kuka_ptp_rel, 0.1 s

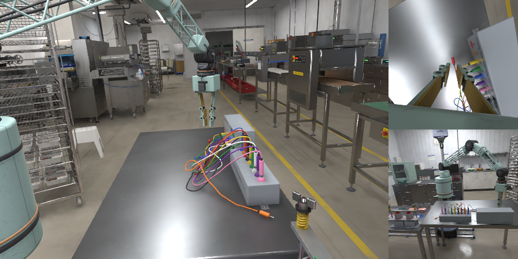R joints 43 65 68 0 47 -13, 746 -673 116, 0 0 -100, -51 -86 0, 23. Torso joints 341. Base. Camera -634 -576 473, 96 -2 -27, -3 -100 -6

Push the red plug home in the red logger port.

PTP_REL {A1 -0.02, A2 0.68, A3 -0.30, A4 -0.05, A5 -0.23, A6 -3.72}
